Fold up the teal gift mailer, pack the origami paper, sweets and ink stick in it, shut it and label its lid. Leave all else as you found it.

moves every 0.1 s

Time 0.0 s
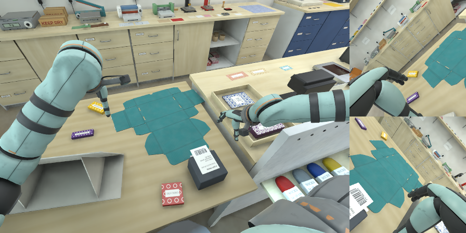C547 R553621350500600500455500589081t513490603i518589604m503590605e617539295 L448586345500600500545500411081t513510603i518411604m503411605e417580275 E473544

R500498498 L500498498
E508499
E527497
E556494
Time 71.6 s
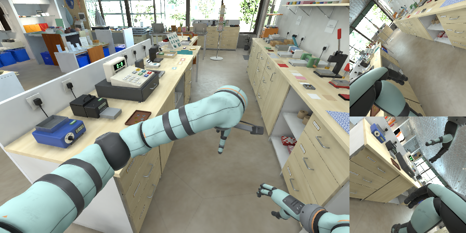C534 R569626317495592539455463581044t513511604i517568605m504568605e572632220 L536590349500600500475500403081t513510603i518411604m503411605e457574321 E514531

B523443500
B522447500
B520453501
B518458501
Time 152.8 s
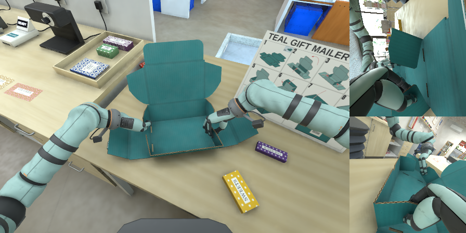C553 R533627325493596474401497513000t504535602i517538603m501546606e609575285 L473627337528573563406508532000t514465603i517455606m503458605e401610260 E500545

R499508505501483497500 L504509497501484505500
R500508505501486498500 L504509497500483504500
R501507504500491499500t512524487i498482489m497488493 L504510497499482504500
R501507503 L504513496499482504500
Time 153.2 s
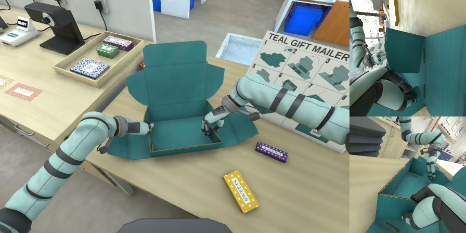C553 R533629327501596473400499494000t508536602i518541604m507546606e603576290 L474628336507573567400503507000t513466604i517457605m503457605e405614255 E500545

R501506502 L503515495500486503500
R501505501501499499500 L501517494501492502500
R499499500500500500500 L499499501500501500500
L499497502501501500500
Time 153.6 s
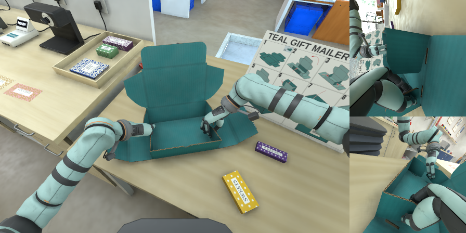C553 R532629327501596473400499493000t507533603i518539604m501545606e601576290 L473629335499577564400502495000t512467604i517458605m504457605e408617254 E500545

hold
hold
hold
Rm503487493
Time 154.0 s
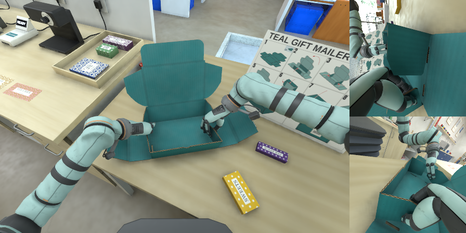C553 R532629327501596473400499494000t507534602i518539604m501545606e602576289 L474629335498575566400502494000t512467604i517458605m504457605e409617252 E500545

R500501499
hold
Rt510527486i498482489m497491495
hold
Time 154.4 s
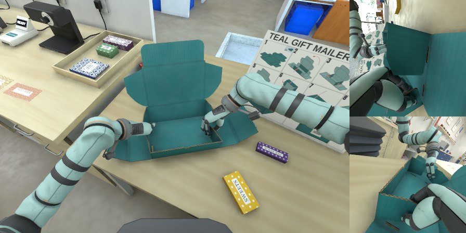C553 R532629327500596473400499494000t508534602i518540604m507544605e602576289 L474629335498575566400502494000t512467604i517458605m504457605e409617252 E500545

hold
R500500497500500500500m500489494 L500500501
R500500495500501499500 L500500503500501500500
R501501493501501499500 L500501504501502501500
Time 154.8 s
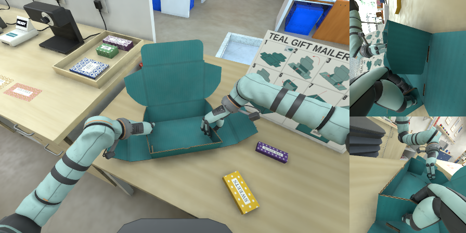C553 R532628326500596473400499495000t507535602i517540604m507545606e603576289 L474629335498575566400502495000t512467604i517458605m504457605e409617253 E500545

R502502492501502499500 L500501506501503501500
R502502491500502500500 L500501508501503501500
R501502490500502500500t511524488 L500502508501503502500
R502502490500502499500 L500502507501502502500
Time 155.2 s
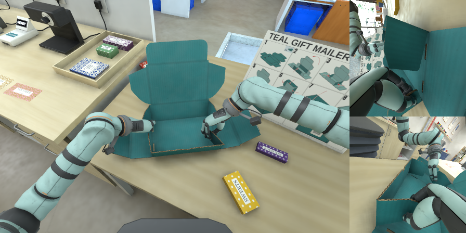C553 R532628323499597474400499499000t506537601i517540604m508546606e606576286 L474629338501574568400501500000t512468604i517459604m504457605e408615256 E500545

R502503491500502499500 L500502506501501501500
R502504493500501499500 L500502504500501501500
Rt513521489i498481488m496487493 L499502503
hold
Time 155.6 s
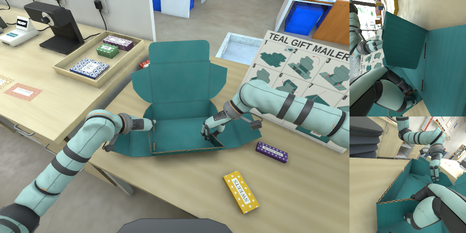C553 R532628322499597475400500502000t505538601i517539604m508546606e608576285 L475628339502574568400501503000t512468604i517458605m504456605e407614258 E500545

R503503497
Rt515521489m496486492
Lm501513493
R503503499 L500502502
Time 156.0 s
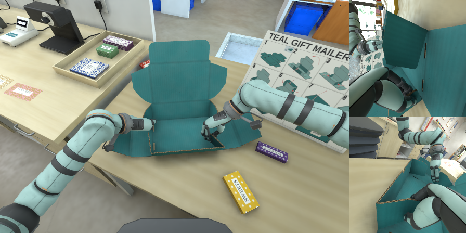C553 R532628322499597475400500502000t505538601i518539604m507546606e608575285 L475628339502574568400501503000t512468604i517458605m503456605e407614258 E500545

R503502502499498500500 L502501499501497501500
R505500504499496500500 L503501498501496501500
R507500505500495500500 L504501498500495501500
R509500506500494500500 L505501499500494500500
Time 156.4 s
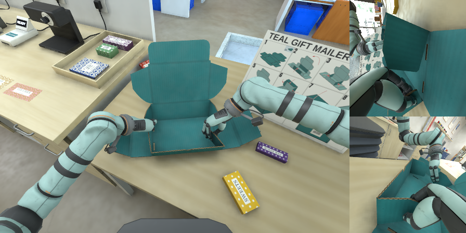C553 R533628323500597474400499498000t506537601i518541604m507546606e606575286 L476628338499573568400500498000t512468604i517459604m502457605e409616256 E500545

R510500504500494499500 L505501499500495500500
R510501503501495499500t515522489i498478487 L505501499500495501500
R510502502500495499500 L505501499500496501500
R508502500500496499500 L503501500500497500500e509504497
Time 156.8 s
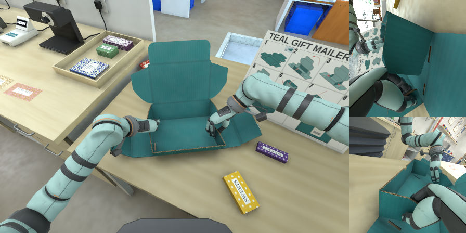C553 R537627326502597474400500492000t508536602i518543605m507546606e606575287 L478629338494573568400500492000t512468604i517459604m502457605e413618256 E500545

R505502498 L502501500
hold
Rt513525487i498476485m497488493
R502503498
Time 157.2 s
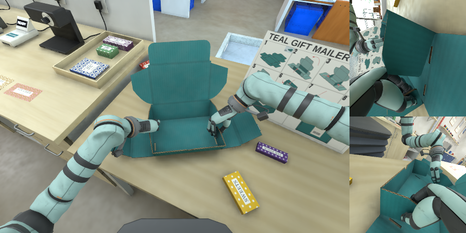C553 R538627326502597474400500491000t508535603i517543605m507545605e606574287 L478629338494573568400500491000t512468604i517459604m503457605e415619255 E500545

R503504499500498500500 L501502499500499500500
R504505501500497500500 L502505498501498500500
R505507503500497499500 L502507496501498500500
R504509504 L502509495
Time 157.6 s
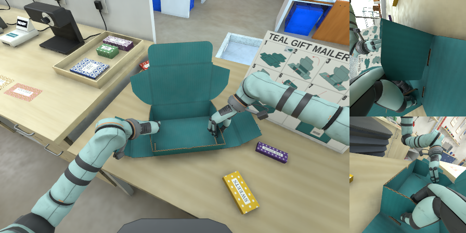C553 R539629327502597474401500489000t509534603i518543605m508544605e605575288 L478630337493573568401500489000t511468604i517459604m502457605e416620253 E500545

R502510503 L502510496
R501509502 L501511496
R501507500m497491495 L500510496
hold
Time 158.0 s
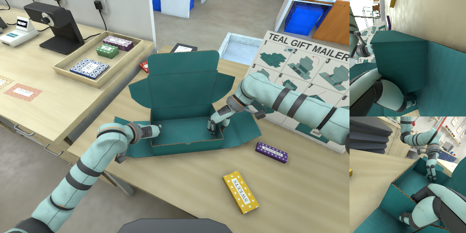C553 R539631329503597474401500489000t511533604i518542605m507543605e603576289 L479633335493573568401501489000t511468604i517459604m503458605e416621251 E500545

R501503498t509527485m497492496 L500506498m502510495
hold
Rt508528485m499494497 L500505499
Rt507527486i498478486m500496498
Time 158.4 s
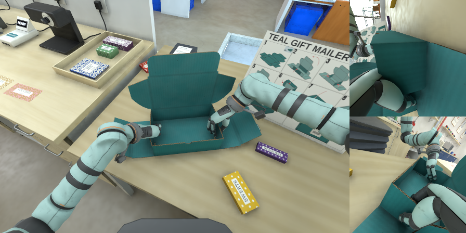C553 R539631329503597474401500489000t511533604i518542605m503543605e603576289 L479633335493574567401500489000t510468604i517459604m501457605e416621251 E500545

Rt504514495i499489495m500498499 L500505499502499501500
Rt501500500i500501500m501500500
Rt501499500m500501500
Rt500498500i500502500m500502500
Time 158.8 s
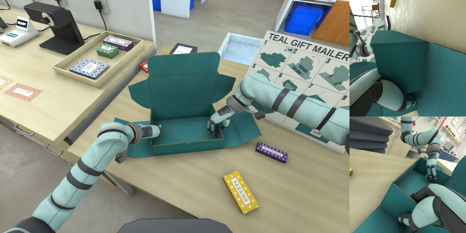C553 R539632329503597474401500489000t511531604i518543605m504544605e603577288 L479633335492574567401500488000t510468604i517459604m501457605e416621251 E500545

Rt500498500i500502500m500502500
Rt500497500i500503500m500503500
Rt501493500i500510500m500509500
Rt501494500
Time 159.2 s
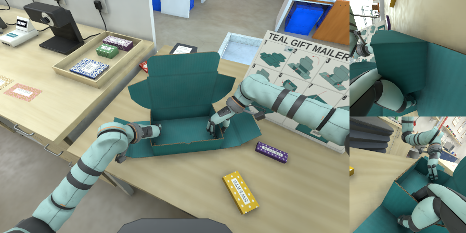C553 R539632328503597474401500488007t511527604i518547605m504547605e603577288 L479633335492574567401500488000t511468604i517459604m501457605e416621251 E500545

Rt501497500i500507500
Rt501500500i500502500
R499490500t501500500i500501500m500502500
R499477500i500501500
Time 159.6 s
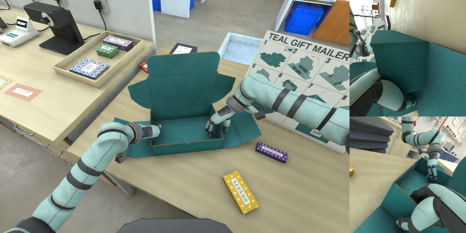C553 R539631329503597474401500488017t512524604i518554605m504554605e603576288 L479633335492574567401500488000t511468604i517459604m501457605e416621251 E500545

R502465501501500501500
R506458503501500503500
R514460510503501507500
R525469518505503512500
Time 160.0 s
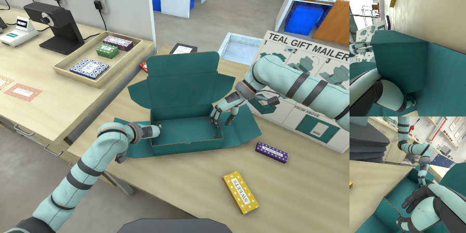C553 R542614331498597478401495488018t513524604i518555605m504555605e608568288 L479633335492574567401500488000t511468604i517459604m501457605e416621251 E500545

R534478519507505515500i500501500
R539486514507506515500
R544493506507509513500
R547498498506512512500
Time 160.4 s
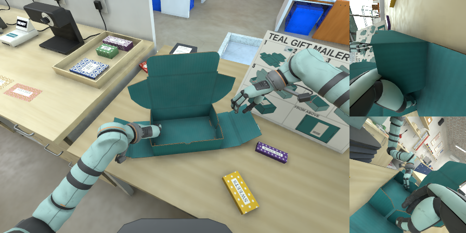C553 R558607338475596490403474497019t513524604i518555605m504555605e616569278 L479633335492574567401500488000t511468604i517459604m501457605e416621251 E500545

R548501494506513512500e521516463
R548502494506513512500e513527464
R542510494505511510500e505530470
R531521494504509508500e498531478
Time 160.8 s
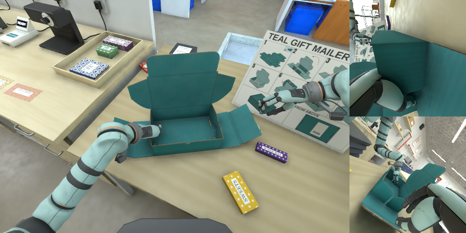C553 R578609336458590505410457511019t513524604i518556605m504555605e623578262 L479633335492574567401500488000t511468604i517459604m501457605e416621251 E500545

R516533496502506505500e489534488
R502543498e484532497
R494542499
R494533499
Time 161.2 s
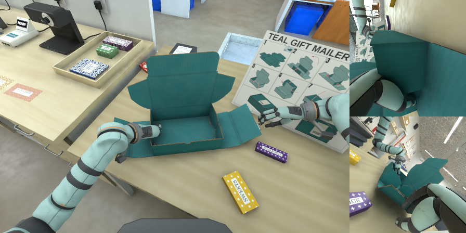C553 R581626335453588508413453515019t513524604i518556605m504555605e618591259 L479633335492574567401500488000t511468604i517459604m501457605e416621251 E500545

R496519499
R498506499
R499500499
hold
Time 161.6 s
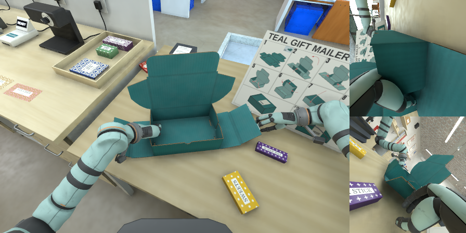C553 R581631335454588508413453515019t513524604i518556605m504555605e616593259 L479633335492574567401500488000t511468604i517459604m501457605e416621251 E500545

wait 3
R498498500
hold
R499498500
hold
hold
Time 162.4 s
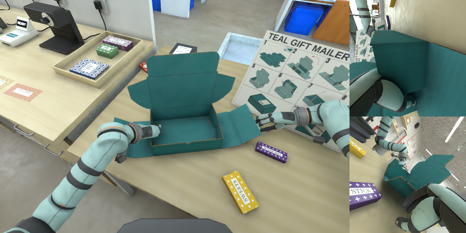C553 R581631335454588508413453515019t513524604i518556605m504555605e616593260 L479633335492574567401500488000t511468604i517459604m501457605e416621251 E500545

R482499498501500504500
R466498496501500508500
R466494496501498508500
R471488497501495507500
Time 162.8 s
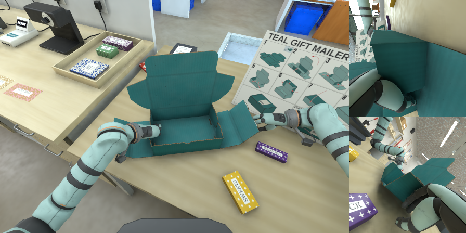C553 R570630334446584509417446514019t513524604i518556605m504555605e613597258 L479633335492574567401500488000t511468604i517458605m501458605e416621251 E500545

R474483499501494506500
R475480502501494505500
R472479502500493504500m500502501
R472481502500494504500
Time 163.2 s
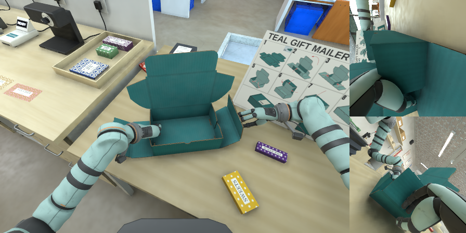C553 R558622334439579504421439505017t513524604i518553604m504554605e610598263 L479633335492574567401500488000t511468604i517458605m501458605e416621251 E500545

R482489501500496503500i500502501
R493496500i499503502
hold
Ri499504501
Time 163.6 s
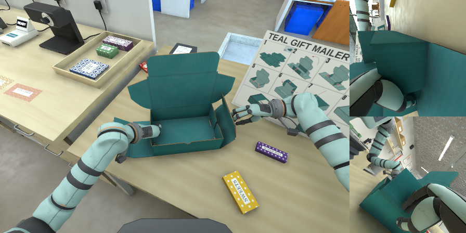C553 R554619335437578502423437502018t513524604i517554605m504556605e609598265 L479633335492574567401500488000t511468604i517459605m501458605e416621251 E500545

hold
R493497500t500498501i500506501m500501500
R482494501500497502500
R473492502500494503500t500495500i501509500m500504499
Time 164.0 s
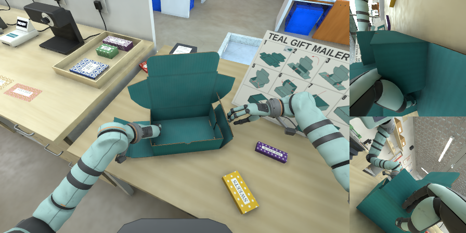C553 R550618335436577500423436501021t513523605i517556606m504556606e607599266 L479633335491574567401500488000t511468604i517459605m501458605e416621251 E500545

R471493503500494502500i501508500m500503500
R473495503500494500500t500497500
R476498502500493499500t500496500i500507500m500504500
R480499502501495495500t500496500i500507500m500505500
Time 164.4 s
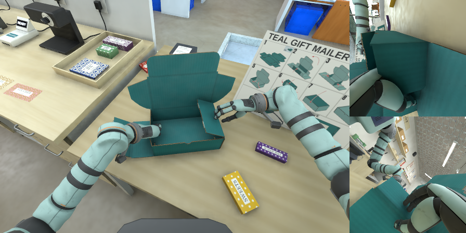C553 R539616336435576494425435493030t513519605i518564606m504558604e601599273 L479633335491574567401500488000t511468604i517459605m501458605e416621251 E500545

R484500503502498489500t500495500i500502500m500508501
R488500503502499484500i500499500m500507501
R490501503502500483500t500495500i500500499m500508501e503485512
R491504503502501483500t500495500i500502500m500508500
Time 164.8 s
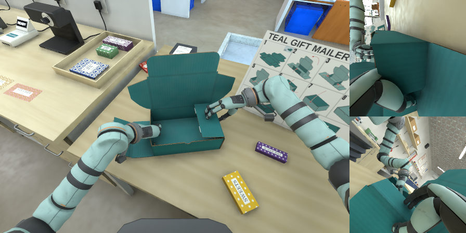C553 R534617337453588495413452489042t513512605i518566605m504567605e601594278 L479633335491574567401500488000t511468604i517459605m501458605e416621251 E500545

R493506503502500483500t499495500i500504500m500508500
R494507503503500485500t499499500i500501500m500502500
R497507501505501489500t500505500i500497500m500499500
R500507499507501493500t500510500i499493500m500495500
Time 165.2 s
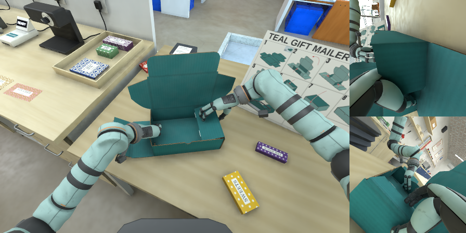C553 R533621339473596499404473488050t512509605i518569605m504572605e601590281 L479633335492574567401500488000t511468604i517459605m501458605e416621251 E500545

R501508499510500494500
R501507499512500495500t500507499
R500505498512501494500t500506499i500495499m500497499
R500505498512502492500t500506499i500495499
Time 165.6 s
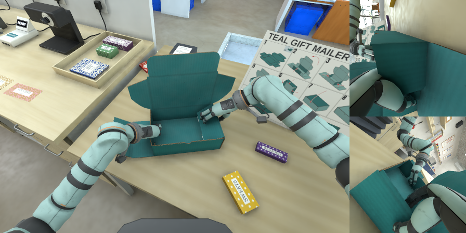C553 R534624339482597516402484485039t512515604i517564605m504568605e603592278 L479633335492574567401500488000t511468604i517459605m501458605e416621251 E500545

R501505498513503492500i500495500m500497500
R501504497514503492500t501506499m500497500
R501503497514503493500i500496499
R501503498514503494500t501507499i500494499m500497500
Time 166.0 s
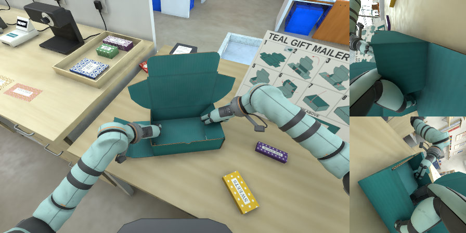C553 R535626338494593537401499488031t513519604i517561605m504565605e606594273 L479633335492574567401500488000t511468604i517459605m501458605e416621251 E500545

R501503498514502496500t500507499i500493499m500496500
R502502498514501499500t500506499
R503502498514500501500t500507499i500493499m500496500
R503502498512499502500t501508499i500490498m500497500
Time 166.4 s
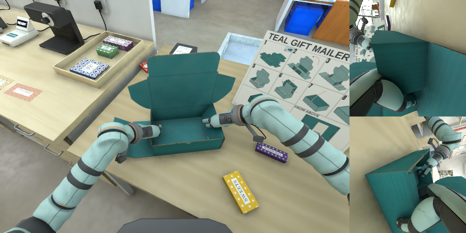C553 R536627338497583556401503490024t512524603i517559605m504561605e608599265 L479633335492574567401500488000t511468604i517459605m501457605e416621251 E500545

R503501500509497505500i500489497m500497499
R502503500506496505500t501508498i500487497m500496499
R500506500503499502500t501509497i500486496m500496499
R499508501501501499500t501510497i499485496
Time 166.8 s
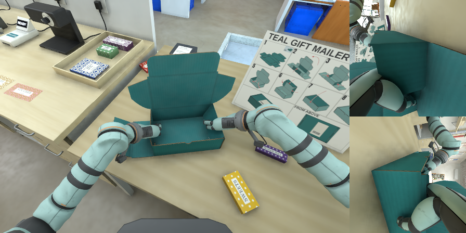C553 R537628338491576564401499487018t512526603i518557605m504557604e609602260 L479633335491574567401500488000t511468604i517459605m501458605e416621252 E500545

R499506501t502512497m500498500
Rt503514496m500498500
Rt504515495i500489497m500498499
Rt504517495i500487497m500497500
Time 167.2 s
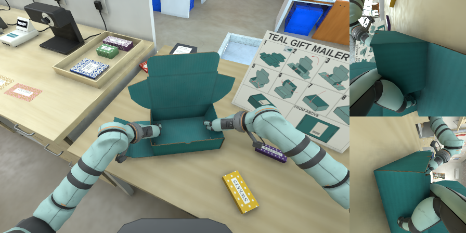C553 R537629339492576564401500488015t511527603i517554604m504554604e608602260 L479633336491574567401500488000t511468604i517459605m501458605e416621252 E500545

hold
Rt504519494i500486496m500497500
Rt505521492i500484494m500496498
Rt505522492i500484494m500495498
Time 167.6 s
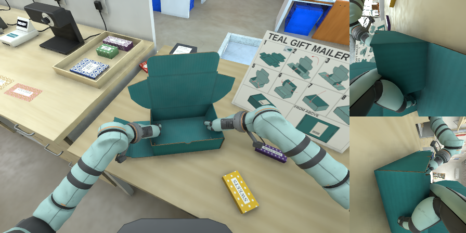C553 R537629339492576564401500488012t511528603i517552604m504552604e608602260 L479633336492574567401500488000t511468604i517459605m501458605e416621252 E500545

R499504501
R499507501t505517494i500488496m500498499
R500510501t505513496i499492497m500501500
R499512500t505509498i500495499m500502501
